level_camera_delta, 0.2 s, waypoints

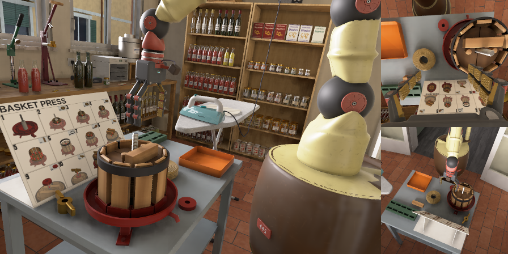R -110 215 754, -1 100 1, -45 1 -89, 124. Base. Camera 460, 3 29 96, 99 -11 0

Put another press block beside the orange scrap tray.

R505481434499500499500 B500500500
